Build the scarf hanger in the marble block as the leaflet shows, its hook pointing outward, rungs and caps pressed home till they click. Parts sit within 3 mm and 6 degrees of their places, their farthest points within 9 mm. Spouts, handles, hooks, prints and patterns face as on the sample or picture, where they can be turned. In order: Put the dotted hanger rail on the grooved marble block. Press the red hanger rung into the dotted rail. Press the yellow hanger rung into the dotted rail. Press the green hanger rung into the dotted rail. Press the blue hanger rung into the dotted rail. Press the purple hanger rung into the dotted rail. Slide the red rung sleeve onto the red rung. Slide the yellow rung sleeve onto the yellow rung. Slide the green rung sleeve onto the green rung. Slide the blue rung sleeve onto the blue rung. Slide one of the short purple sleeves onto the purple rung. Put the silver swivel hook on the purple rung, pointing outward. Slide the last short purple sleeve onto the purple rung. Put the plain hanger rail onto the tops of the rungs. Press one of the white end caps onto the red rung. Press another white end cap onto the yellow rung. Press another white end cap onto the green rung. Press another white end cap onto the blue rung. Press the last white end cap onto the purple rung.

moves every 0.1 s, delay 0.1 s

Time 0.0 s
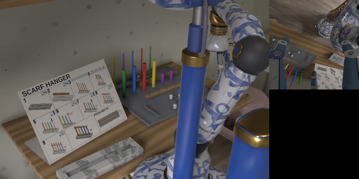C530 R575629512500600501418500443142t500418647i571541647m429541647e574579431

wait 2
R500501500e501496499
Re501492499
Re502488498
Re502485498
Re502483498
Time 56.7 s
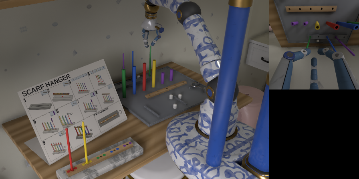C530 R522649642496599514401497490024t500480646i517510647m483510646e554592557

R507502522
R502500510
hold
R500500501
hold
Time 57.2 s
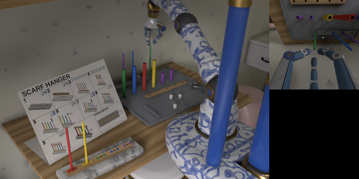C530 R524650648495599515401496490024t500480646i517510647m483510646e554601562

hold
hold
R499503499
R500507499t500502500i498498500m502499500
R500515500499500499500t500502499i497498499m503499499
R500523500498500499500t500505498i493496497m507496497
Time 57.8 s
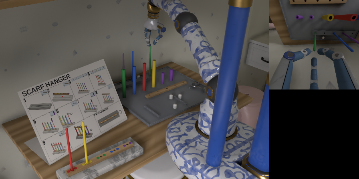C530 R524653647495599515401497490021t500481646i516509646m484509646e554600562

R499530500498500499500t500500501i499500500m500501500
R500532500498500499500t500502500i497498499m502499499
R500533500498500499500t500499501i502501502m498501502
R500532501498500500500t500501499i499499500m501499500
R500526501498500500500t500500501i502501501m499500501
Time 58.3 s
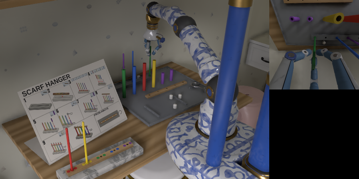C530 R523670648497599511401498490017t500483646i513508646m486508646e553605564

R500520500
R500513500499500499500
R500507500
hold
hold
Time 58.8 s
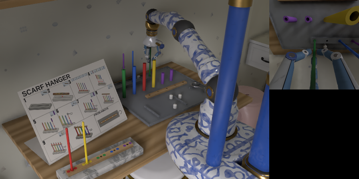C530 R524676648498600509401498490017t500483647i514508646m486508646e553609566

Rt500504499i498499500m502499500
Rt500506499i496498500m503498500
Rm504498500
Rt500505500i496498500m504498500
Rt500504500i496497500m504498500
Rt500504500i496497500m504498500
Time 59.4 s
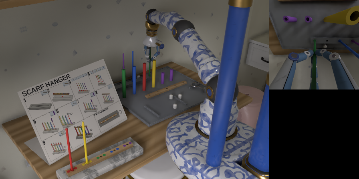C530 R524676648498600509401498490007t500490647i510506647m490506646e553609566

Rt500499500i500499500m504498500
Rt500502498i496497497m503498498
Rt500506497i492495495m507496496
Rt500509496i489494494m508496495
Rt500507497i492496496m506497496
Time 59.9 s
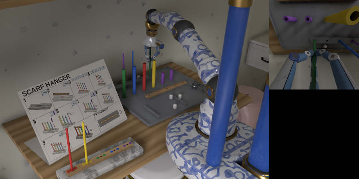C530 R524676648498600509401498490004t500491646i509505647m491505646e553609566

hold
hold
R500496500t500505497
R501492499
R502484497
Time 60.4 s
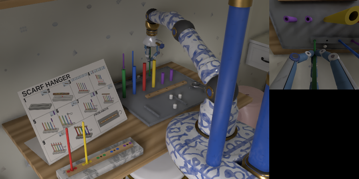C530 R524675648498600509401498490004t500491646i509506647m491505646e553609566

R505477494
R510470487
R517467479
R523468469i492495495m507496496
R526473463t500506497i491494494m508495495
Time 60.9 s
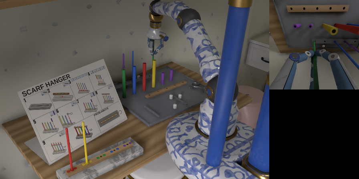C530 R530660639497599510401498490004t500491646i509506647m491505646e558589557

R524481456t500507497i490493494m509495495
R521489452499500500500i489493494
R512495449t500508496
R503498447i489494494
R492500447
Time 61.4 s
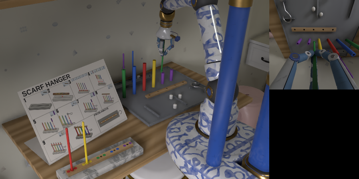C530 R538655614497599510401498490003t500492646i509505646m491505646e566567535

R485500447
R480500448
R476500449
R475500450498500500500
R475500450
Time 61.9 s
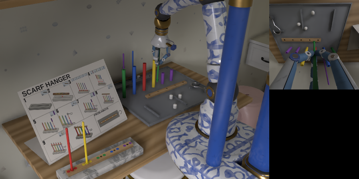C530 R528655587497599510401498490003t500492646i509505646m491505646e566559517

R475500450
R474500450
R474500451498500499500
R475501451
R475501451
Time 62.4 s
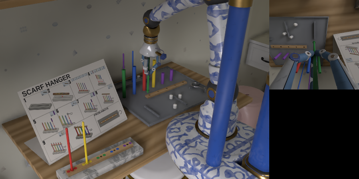C530 R514656561498600508400499490003t500492646i509505646m491505646e567556505

R475500450
R475500451
R475500451
R475501451
R475501451
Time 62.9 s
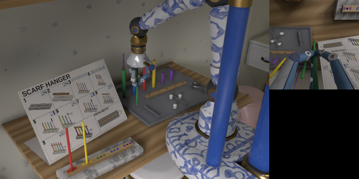C530 R501656535498600508401499490003t500492646i509505646m491505646e567555499

R475501451
R475501451498500500500
R474501451
R474500451
R475501451
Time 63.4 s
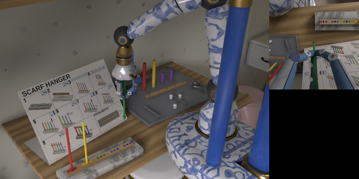C530 R487656509498600507400499490003t500492646i509505646m491505646e560556498

R475501451
R475502451
R475503451
R476507453
R478511457499499500500
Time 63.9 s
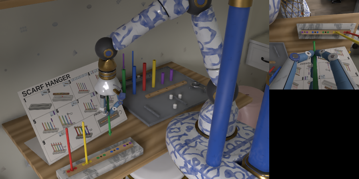C530 R474658483498600507400499490003t500492646i509505646m491505646e546561497

R483516466
R489519478499500501500
R495517490
R498511497499500501500
R500505500t500506497i491494494m508497496
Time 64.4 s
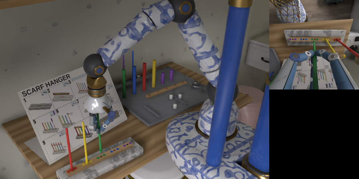C530 R468666472498600506401498490003t500492646i509505646m491505646e536566496

Rt500505498i493495495m506498497
hold
R500500500
hold
hold
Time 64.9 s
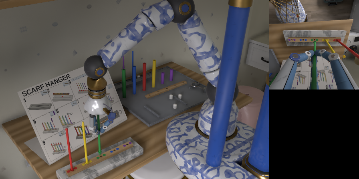C530 R468667472497600505401498490004t500491646i509505646m491505646e536566496

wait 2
R501501500499500499500
R501502500498500499500
R500504501498500499500
R500505501498500499500
R500505500
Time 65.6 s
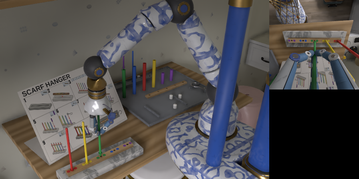C530 R468669472499600503401499490004t500491646i509505646m491505646e535567497

R500504500
R500503500
R500500500t500506497i491495496m507496497
Ri491494495m507496496
hold
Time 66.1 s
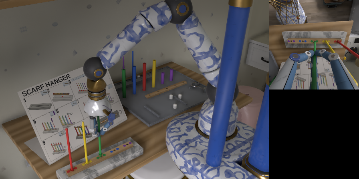C530 R468669472499600502401499490003t500492646i509505646m491505646e534567497

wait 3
R500499501t500508496i489494494m508495496
R500498501m509495495
R500497501t500505497i492496496m505497497
R501496500m506497497
hold
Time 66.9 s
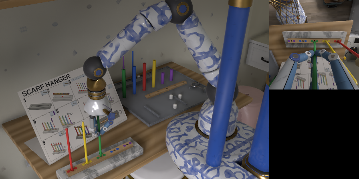C530 R468668473499600502401499490004t500492646i509506646m491505646e535566497

hold
hold
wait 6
R500500500
R501501500500500501500
R501503500500500502500
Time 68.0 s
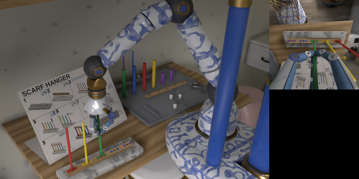C530 R468668473499600502401499490004t500492646i509506646m491505646e535566497

R500504500500500502500
R500504500
R500504500
hold
hold
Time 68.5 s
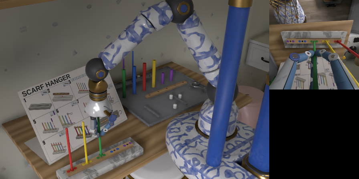C530 R468670472497600502401497490004t500492646i509506646m491505646e535566497

hold
R500501500
R500502500499500499500
R499505500
R499507501499500498500
R499508500499500499500
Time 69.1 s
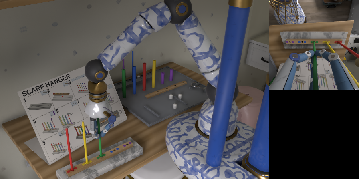C530 R468672472499600501401499490004t500492646i509506646m491505646e533567498

R500510500i492494495m507497496
R501512500t500506498i491494495m508496496
R500513500t500506497i490494494m510496495
R500513501m511495495
R500513501t500507497
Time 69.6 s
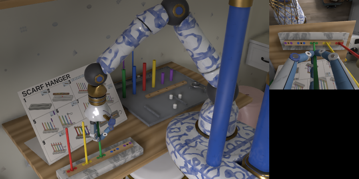C530 R468675472498600500401498490002t500492645i508503645m490504646e532568498

R499514500i490496495m511495495
R499514500
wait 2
R498513501t500504498i495498498m506498497
R498511501t500501500i499500500m501500500
R498507501t500499500i501501500m499501500
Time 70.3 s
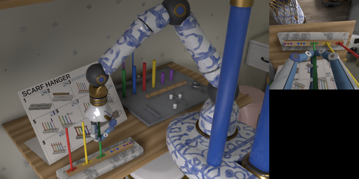C530 R468675472497600500401497490003t500492646i509503645m490504646e532568498

R499502501t500498500i501501500m499501500
R499493500t500498500i502501500m498501500
R499483500t500497500i502502500m498501500
R500468500500500499500t500490499i507505500m494504500
R501457500t500490500i506505501
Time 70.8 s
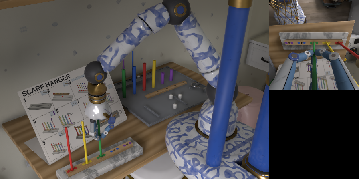C530 R468670473499600500401499490009t500488646i511505645m487506646e535566498

R501452500t500493500
R500451503m498502501
R502456512i501502501
R504464522
R507477537501500500500
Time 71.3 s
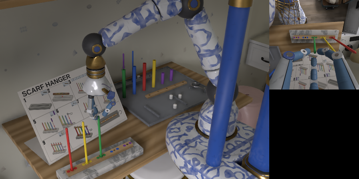C530 R469646476499600500401499490024t500480646i517509646m482509647e546561497

R508489547
R510497553
R510501555501500500500
R510502555
R510503555
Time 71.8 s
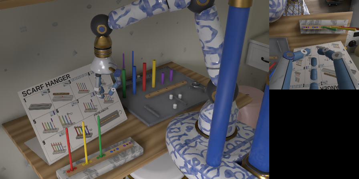C530 R474642501498600501401498490024t500480646i517510647m482509647e554558501

R510503555501500500500
R510503555502500500500
R510503554
R510503554
R510503554501500501500
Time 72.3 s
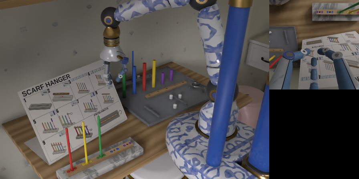C530 R479644530498600503401499489024t500480646i517510647m482509647e555559508

R510503554
R511504554502500500500
R510503555502500500500
R510503555
R510503555
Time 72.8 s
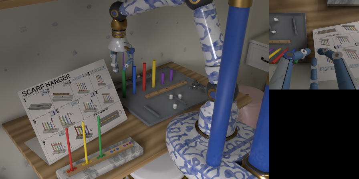C530 R485645559498600504401498489024t500480646i517510647m482509647e554562518

R510503555502501501500
R510503554
R510503553502500501500
R510503554
R510503555
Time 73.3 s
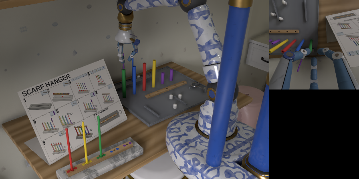C530 R491647588497600506401498490024t500480646i517510647m482509647e551570532

R510503555502500501500
R510504554
R510504554
R510504552
R509505548502500501500
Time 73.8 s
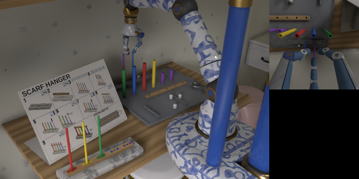C530 R497649617496600507401497490024t500480646i517510647m482509647e547586550

R506504535
R504502522
R502500511
hold
R500500501
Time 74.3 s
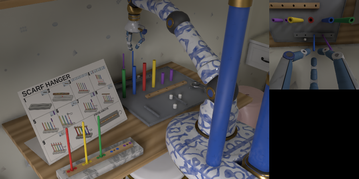C530 R499650630496600508401496490024t500480646i517510647m482509647e545598557

hold
hold
R499503500
R499507500499500499500t500502501i498498500m503499500
R499515500498500499500t500501500i497498499m503499499
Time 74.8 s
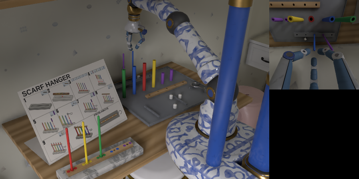C530 R499651630496600508401497490024t500480646i517510647m483509647e544599557

R499522501498500499500t500505498i493496497m508496497
R500529500497500498500t500501500i499500500m501500500
R500532500t500504499i496498498m504498498
R500534500498500499500t500499501i502501501m498501501
R500531500498500499500t500500501i502501501
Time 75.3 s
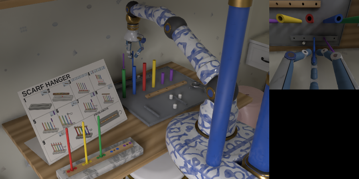C530 R499666630499600503401499490014t500484646i512507645m488507645e543604559

R500527501498500499500t500499501
R500521501499500499500
R500513500
R500506500
hold
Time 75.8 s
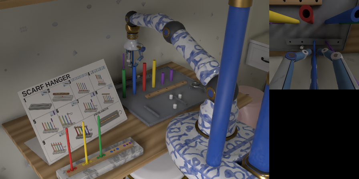C530 R499676631500600501401500490018t500483647i514509646m486508646e542609561

hold
Rt500503500i498499500m502499500
Rt500505500i496498500m503498500
Rt500505500m504498500
Rt500505500i496497500m504498500
Rt500505500i496497500m504498500
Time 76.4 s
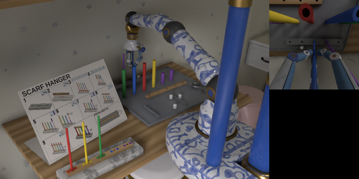C530 R499676631500600501401500490009t500488647i511507647m489506646e542609561

Rt500505500i496497500m504498500
Rt500500499i500500499
Rt500502499i498499499m501500500
Rt500506497i494496496m504498497
Rt500509496i490493495m508495495
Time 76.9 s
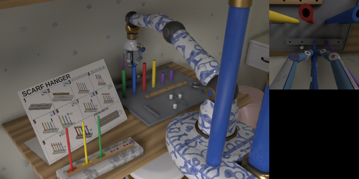C530 R499676631500600501401500490005t500490647i510506647m492505647e542609561

Rm507495495
Rt500507497m507496496
hold
hold
R500496500
R500492499
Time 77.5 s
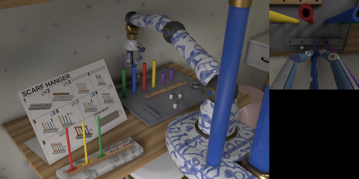C530 R499676631500600501401500490003t500491647i509506647m492505646e542609561

R500484498
R500477496
R501470489500501502500
R500466479501501504500
R497463468502501506500
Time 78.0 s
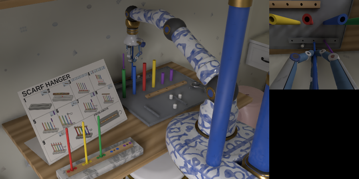C530 R499665628498600502400498491003t500491647i509506647m492505646e545597557

R493465460502501508500t500508496i490492494m508496496
R485470457502501509500t500509495i489492493m509495495
R477475457503500509500t500510495i488491493m510495494
R473480456503500508500
R474483454503500507500t500508496i490493494m508496495
